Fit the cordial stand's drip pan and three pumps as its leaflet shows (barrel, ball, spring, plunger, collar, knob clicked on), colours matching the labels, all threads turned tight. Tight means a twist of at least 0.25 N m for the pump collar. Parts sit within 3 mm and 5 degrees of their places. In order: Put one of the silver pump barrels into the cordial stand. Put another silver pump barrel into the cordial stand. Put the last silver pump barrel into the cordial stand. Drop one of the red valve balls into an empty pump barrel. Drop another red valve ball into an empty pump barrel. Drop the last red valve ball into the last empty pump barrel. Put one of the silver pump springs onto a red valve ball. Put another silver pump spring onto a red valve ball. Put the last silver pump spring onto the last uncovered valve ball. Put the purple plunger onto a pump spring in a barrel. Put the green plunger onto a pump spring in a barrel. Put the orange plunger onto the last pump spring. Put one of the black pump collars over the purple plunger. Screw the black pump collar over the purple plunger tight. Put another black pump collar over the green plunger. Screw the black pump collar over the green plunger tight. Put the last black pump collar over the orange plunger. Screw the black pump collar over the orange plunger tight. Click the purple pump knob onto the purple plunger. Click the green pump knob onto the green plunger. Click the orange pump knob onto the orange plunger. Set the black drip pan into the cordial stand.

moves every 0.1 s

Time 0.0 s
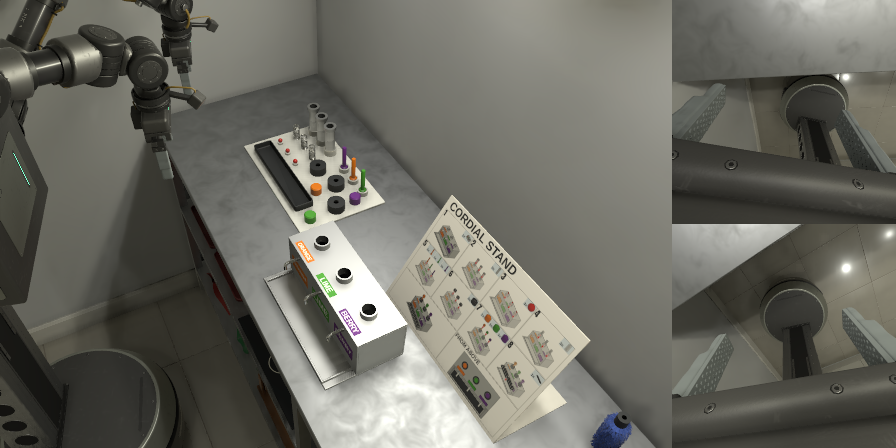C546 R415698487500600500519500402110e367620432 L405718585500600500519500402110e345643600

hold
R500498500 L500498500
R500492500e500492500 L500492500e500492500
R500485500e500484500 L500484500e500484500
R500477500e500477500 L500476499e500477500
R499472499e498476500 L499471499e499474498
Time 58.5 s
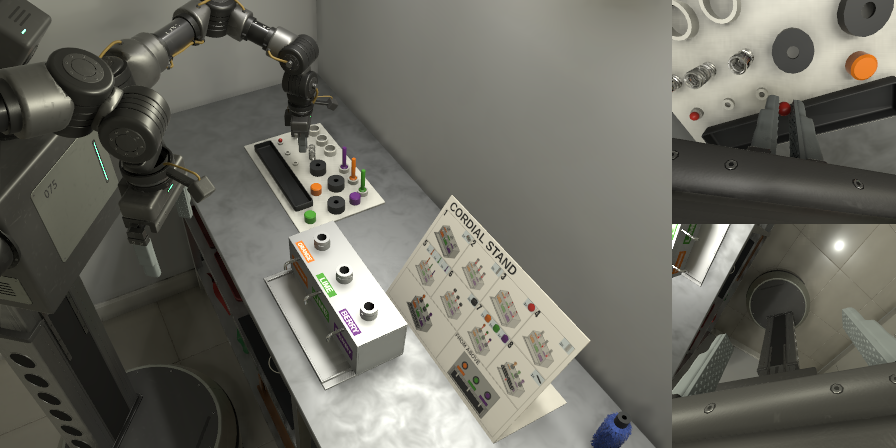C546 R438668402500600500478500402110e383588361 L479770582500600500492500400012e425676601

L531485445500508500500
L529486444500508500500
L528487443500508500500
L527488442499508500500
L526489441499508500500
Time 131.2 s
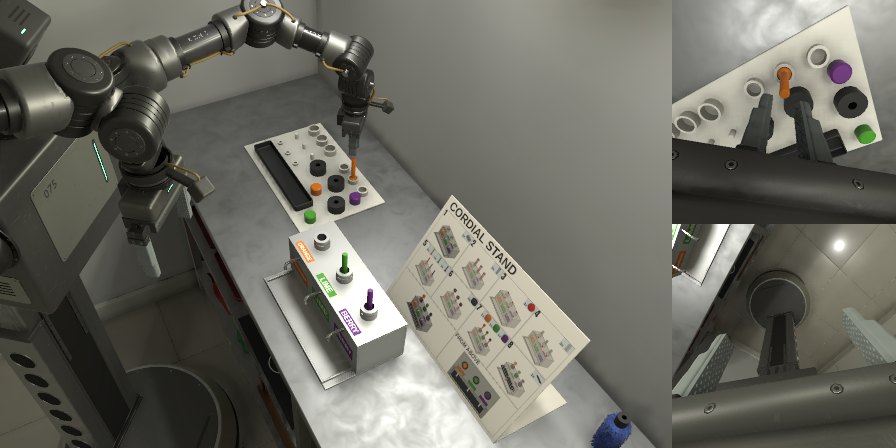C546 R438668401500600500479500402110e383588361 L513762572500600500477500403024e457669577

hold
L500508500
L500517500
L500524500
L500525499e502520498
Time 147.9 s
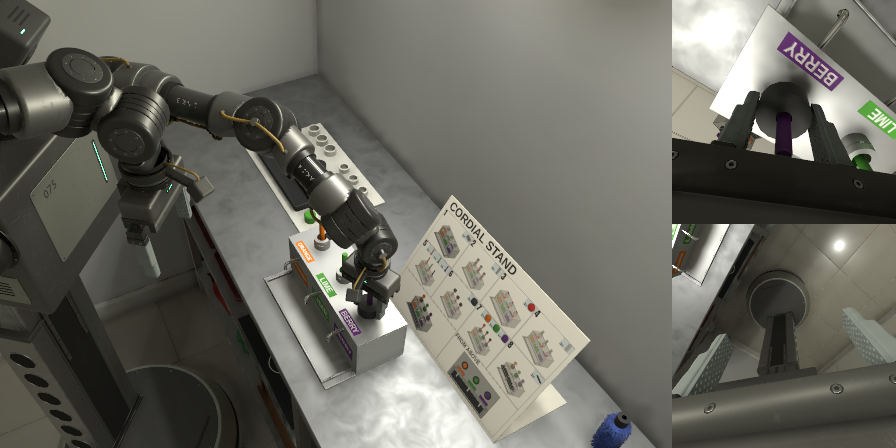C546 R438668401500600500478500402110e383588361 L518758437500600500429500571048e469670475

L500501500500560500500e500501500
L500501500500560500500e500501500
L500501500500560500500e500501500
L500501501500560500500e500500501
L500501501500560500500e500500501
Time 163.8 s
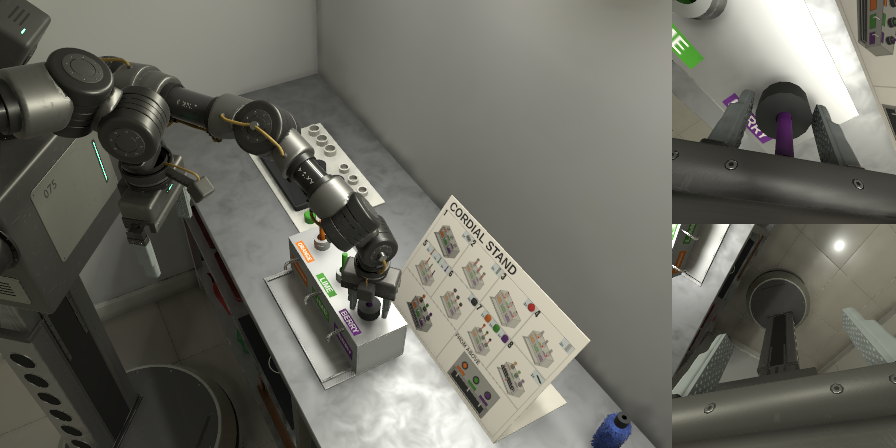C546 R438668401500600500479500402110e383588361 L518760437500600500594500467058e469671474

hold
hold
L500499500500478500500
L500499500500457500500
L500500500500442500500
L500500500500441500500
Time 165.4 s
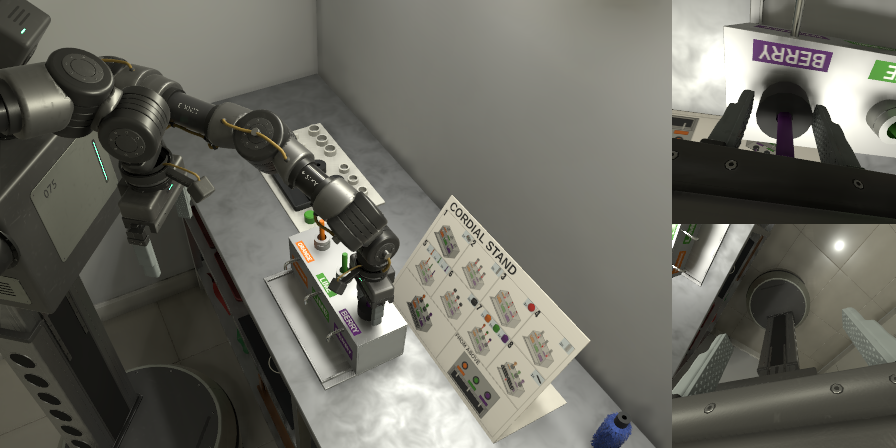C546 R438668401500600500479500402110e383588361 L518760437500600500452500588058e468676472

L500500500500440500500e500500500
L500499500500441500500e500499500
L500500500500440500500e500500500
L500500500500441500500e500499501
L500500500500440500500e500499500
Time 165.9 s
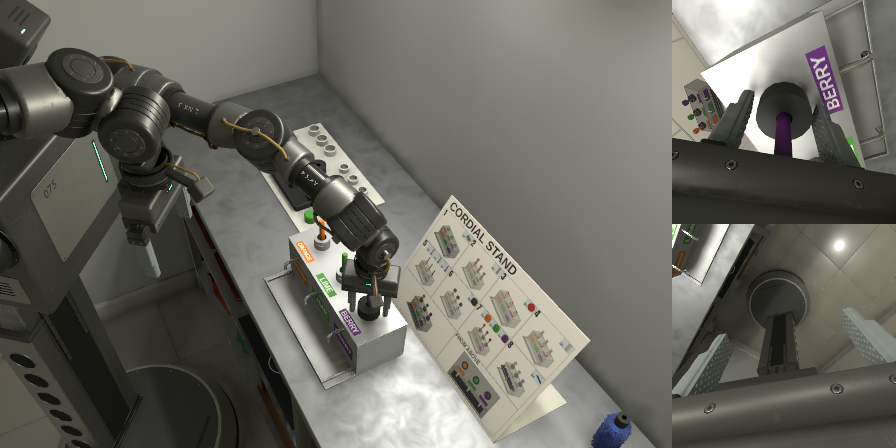C546 R438668401500600500479500402110e383588361 L518760437500600500400500509058e468676472

L500499500500440500500e500499499
L499500501500440500500e500501500
L500500501500440500500e501500500
L500500500500440500500e500500499
L500499500500444500500e499500499
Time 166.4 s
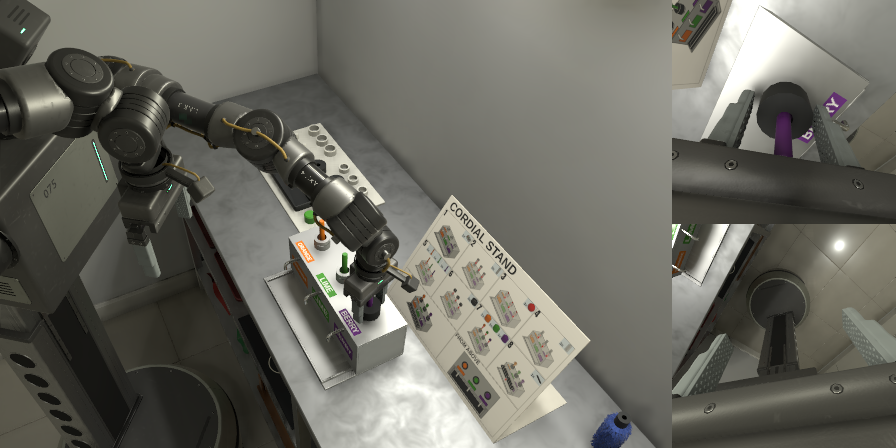C546 R438668401500600500479500402110e383588361 L518760437500600500437500422058e468676472

L500499500500462500500
L500500500500482500500
hold
L500500500500500500476
hold
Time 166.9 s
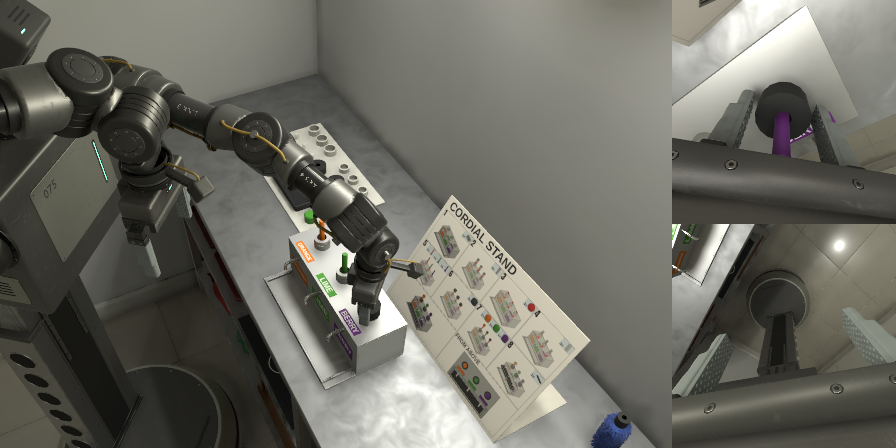C546 R438668401500600500479500402110e383588361 L518760437500600500467500406058e468677471

hold
hold
hold
hold
L500500500500523500500
L500500500500546500500
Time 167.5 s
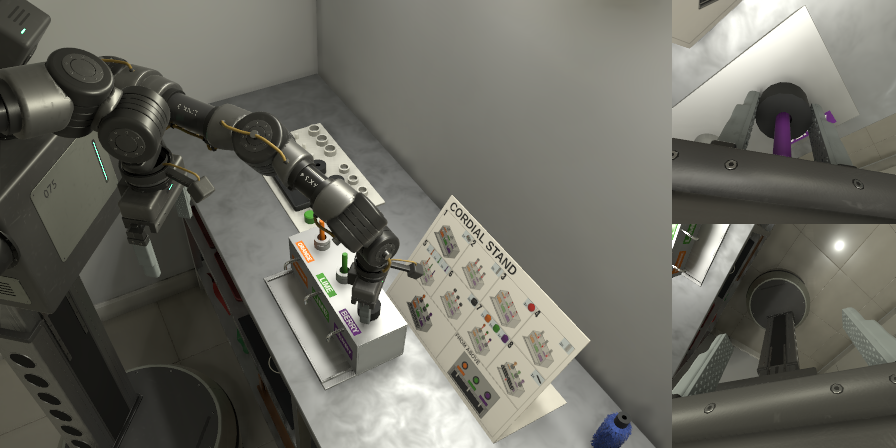C546 R438668401500600500479500402110e383588361 L518760437500600500460500408048e468676471

L500500500500561500500
L500500500500562500500
L500500501500563500500e502490506
L500500501500563500500e501497503
L500500501500563500500
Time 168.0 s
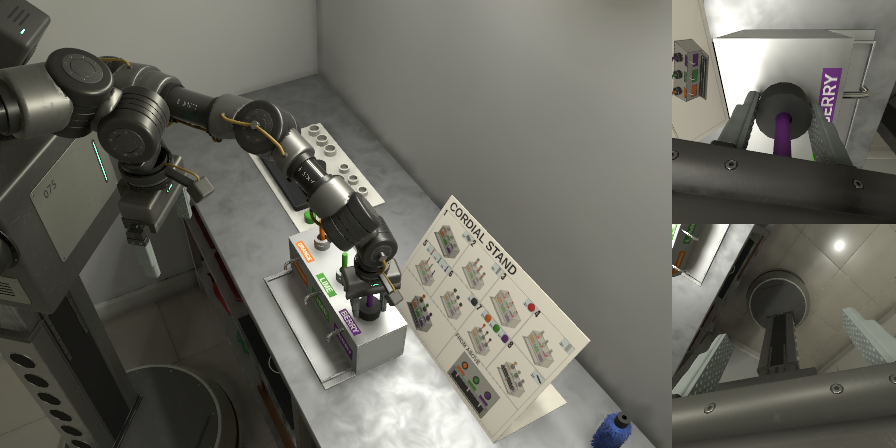C546 R438668401500600500479500402110e383588361 L518760437500600500401500486048e469671474

L500500501500563500500e500500500
Re500501500 L500500501500562500500e499501498
L500500501500562500500e499503499
Re498503501 L500500501500562500500
L500500501500563500500e500499500
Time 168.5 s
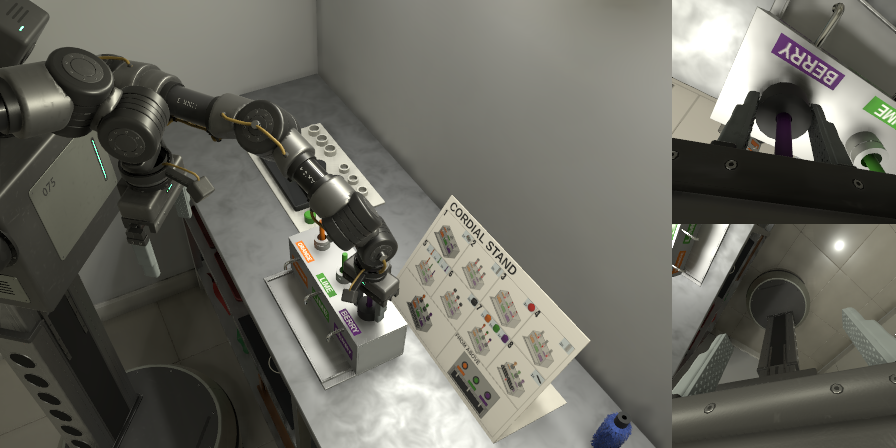C546 R438668401500600500479500402110e383587361 L518760437500600500436500577048e469671475

Re498504502 L500500501500564500500e499502498
L501500500501563500500e499501497
Re498503501 L501500500500563500500e499500499
L501500500500563500500e500500498
L501500500500563500500e500500498
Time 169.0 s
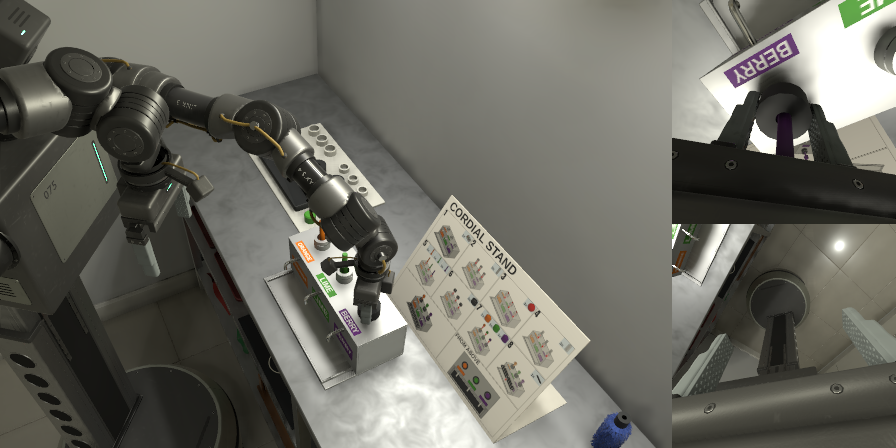C546 R438668402500600500478500402110e383588361 L518760437500600500534500594048e469671474

L501500500500563500500e500499499
L501500500500563500500e500499499
L501500500500563499500e500501501
L500500500500564500500e500499500
L500500500500563500500e499499500
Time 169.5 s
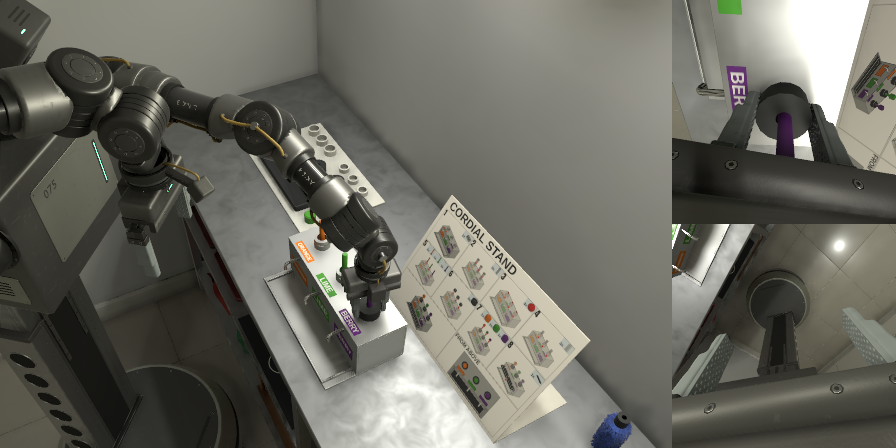C546 R438668401500600500479500402110e383588361 L518760437500600500598500519048e469671474

L500500500500563500500e500500499
L500500500500559500500e500502499
L500500500500541500500
hold
hold
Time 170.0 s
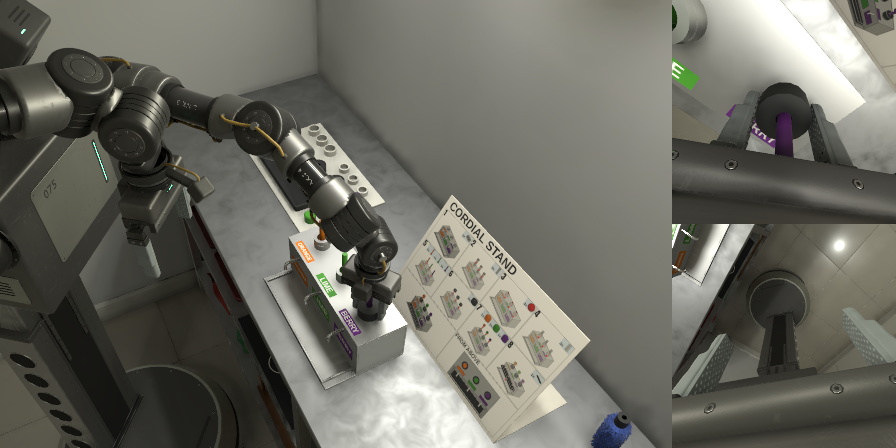C546 R438668401500600500479500402110e383588361 L518760437500600500585500447049e469671474

hold
L500500499500502500512
hold
hold
hold
hold
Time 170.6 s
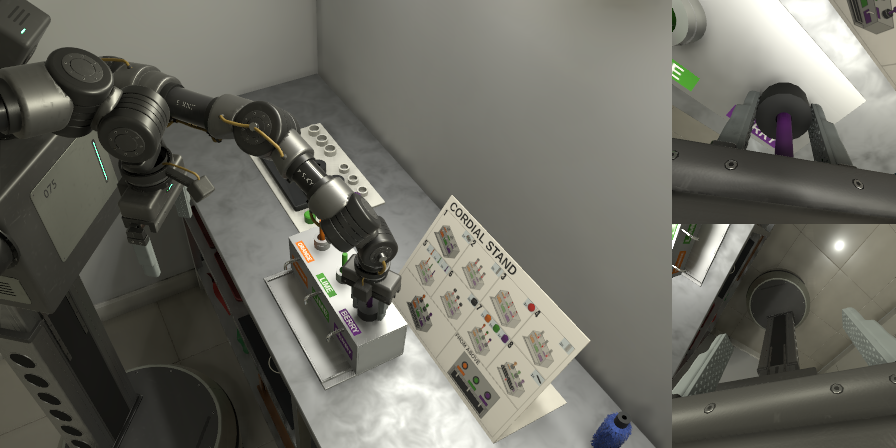C546 R438668402500600500479500402110e383588361 L518760437500600500584500446051e469671474

hold
hold
hold
hold
hold
L500499501500477500500
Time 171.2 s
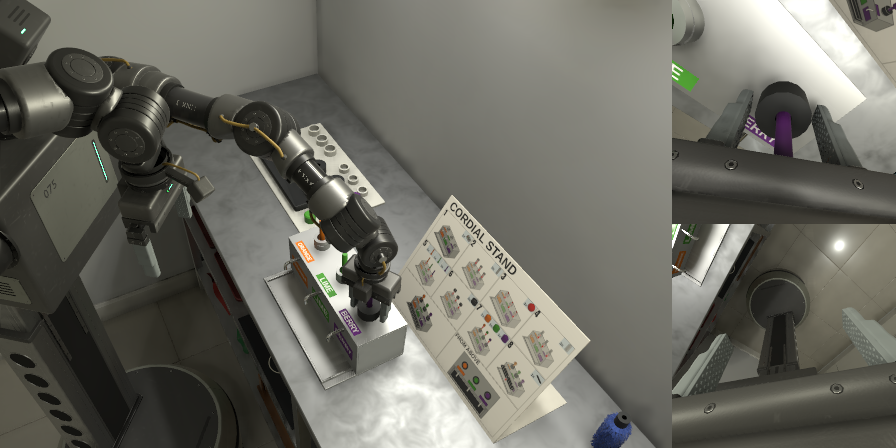C546 R438668402500600500478500402110e383588361 L518760437500600500584500446060e469671474

L500499500500454500500
L500500500500439500500
L499500500500437500500
L499501501500437500500e498508498
L500498501500441500500e500500501
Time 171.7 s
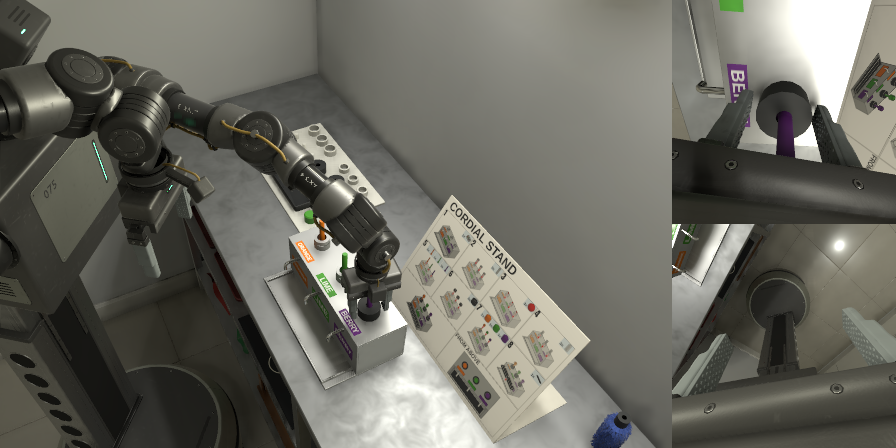C546 R438668401500600500479500402110e383588361 L518760437500600500592500540060e468676472

L500489501500460500500
L500477500
L500465500500496499500e502472508
L499458501e502465510
L498456509500497500500e504460518
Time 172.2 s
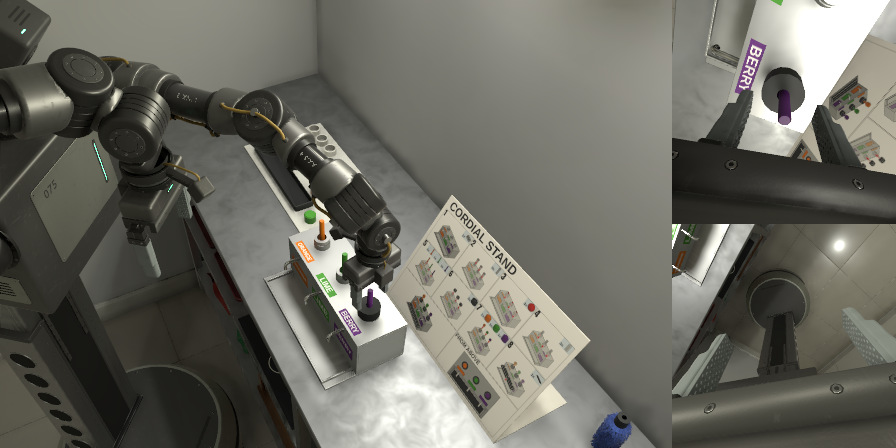C546 R438668401500600500479500402110e383588361 L518747437501600500578500562060e469667475

L497459519500494501500e507460531
L495470536500488501500e511462549
L493481549500484500500e514471563
L492493559500480500500e513481571
L492501561500479500500
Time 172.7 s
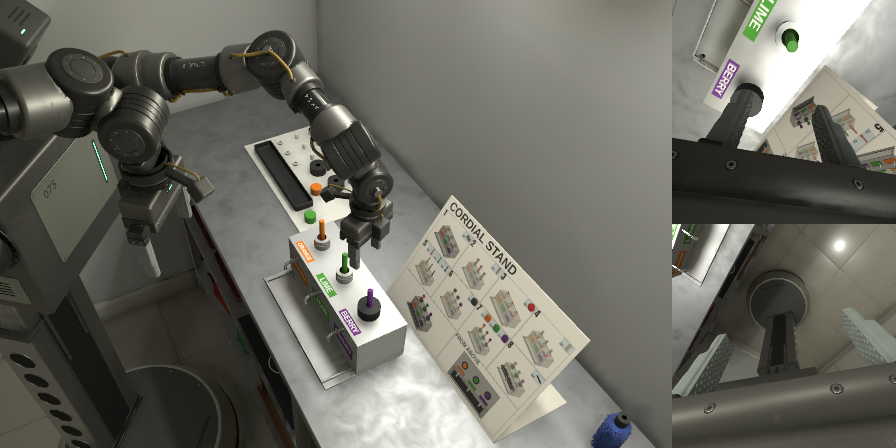C546 R438668402500600500479500402110e383588361 L515736457501600500562499579060e474651498

L491508562500479501500e505495566
L491512560500479501500e502500562
L491514559500479501500e499503559
L491517559500479501500e497509557
L492519560500480500500e494511556
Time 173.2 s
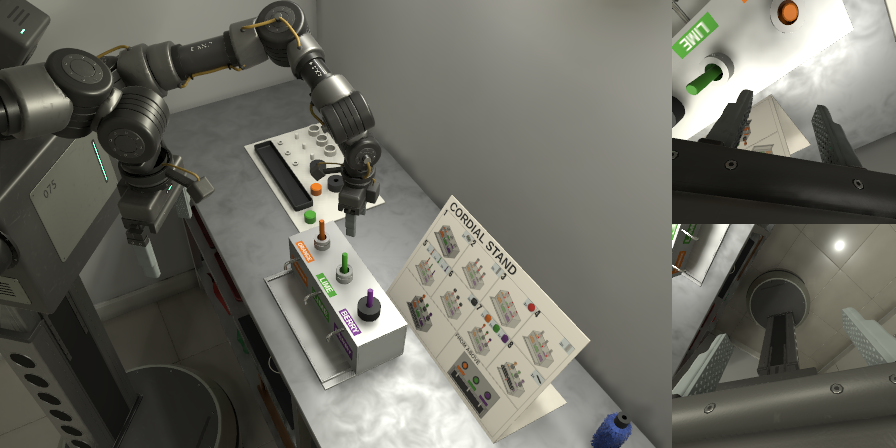C546 R438668401500600500478500402110e383588361 L511742485500600500531500595060e475652528

L492520559500480500500
L492521559500480500500
L492521557500480500500
L492522557500480500500
L492523557500480500500
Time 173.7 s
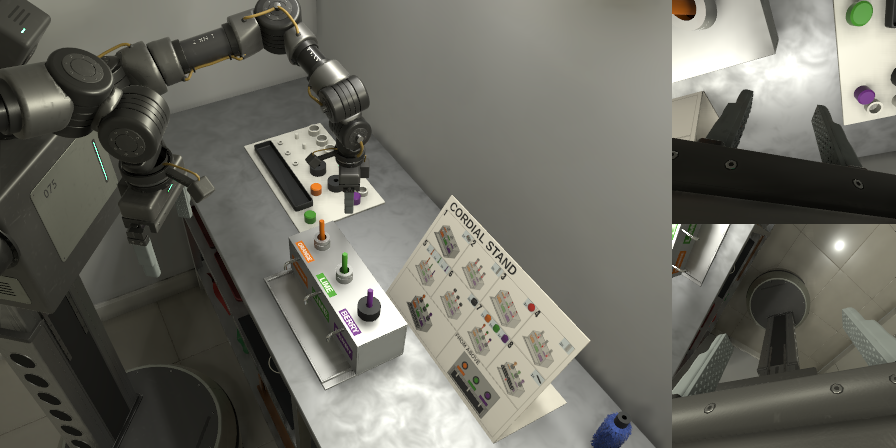C546 R438668401500600500479500402110e383588361 L508753513500600500498500600060e470659553

L491524557500480501500
L492524557501480500500
L492525556501480500500
L492525556500481500500
L492526556500481500500
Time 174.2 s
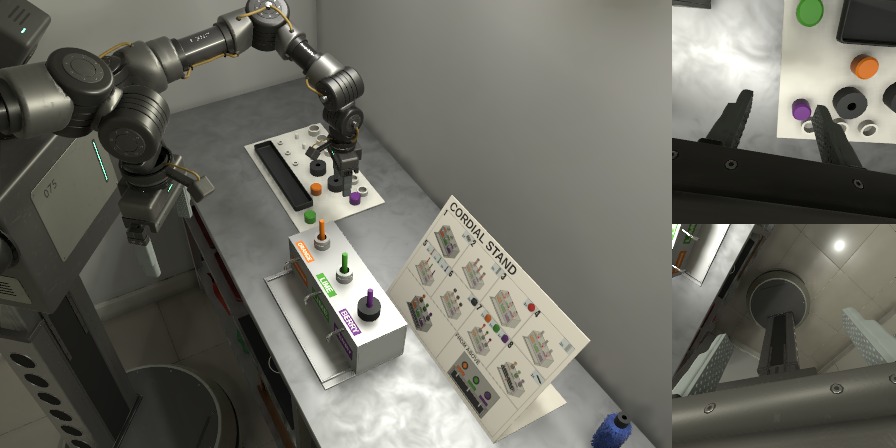C546 R438668402500600500479500402110e383588361 L504764540500600500466500594060e461668571

L492526557500481500500
L492526555500481500500
L492525552500482500500
L494521542501485500500
L496515530501489499500
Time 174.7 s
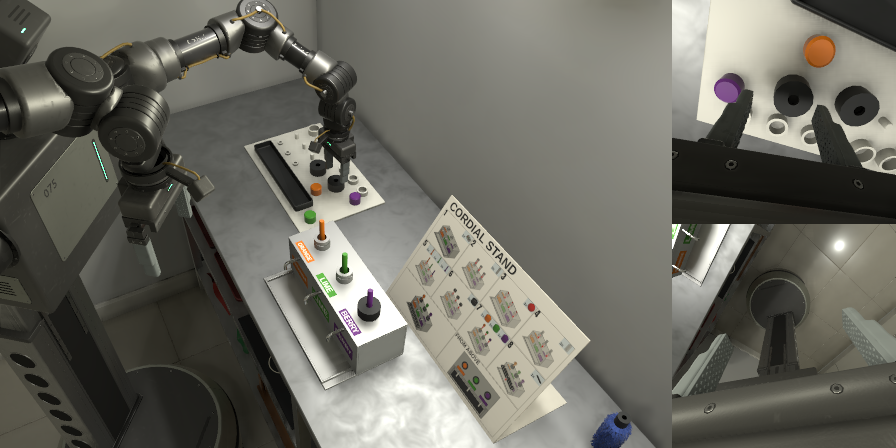C546 R438668402500600500479500402110e383588361 L501776564499600500441500581060e452675582

L498508516
hold
L500500500500500500500
hold
hold
